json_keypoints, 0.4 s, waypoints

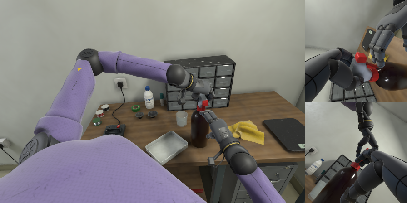R 590 132 182, 47 75 -47, 25 40 88, 83, tips 17 -11 104, 26 90 107, 7 90 107. L 634 187 265, 42 30 -86, -71 70 -10, 20, tips 17 -24 105, 26 -59 107, 7 -59 107. Camera 117 -118 626, 54 66 -52, 72 -68 -11
{"right": {"points": [533.6, 42.2, 238.7, 577.5, 111.3, 137.1, 602.7, 152.3, 227.7], "thumb": [16.8, -11.0, 104.1], "index": [26.3, 90.1, 106.8], "middle": [7.2, 90.0, 106.8]}, "left": {"points": [583.5, 150.1, 367.7, 619.7, 200.4, 263.0, 648.0, 172.6, 267.0], "thumb": [16.8, -23.6, 105.3], "index": [26.3, -59.1, 106.6], "middle": [7.2, -59.1, 106.6]}}

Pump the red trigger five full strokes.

{"right": {"points": [516.4, 25.8, 238.4, 559.2, 94.6, 136.1, 585.5, 135.8, 226.3], "thumb": [16.7, -10.8, 104.2], "index": [26.3, 91.7, 106.6], "middle": [7.2, 93.3, 106.6]}, "left": {"points": [580.9, 147.8, 365.4, 622.4, 192.6, 261.4, 640.6, 174.3, 264.0], "thumb": [21.5, -50.6, 94.3], "index": [26.3, -38.4, 97.6], "middle": [7.2, -47.1, 102.5]}}
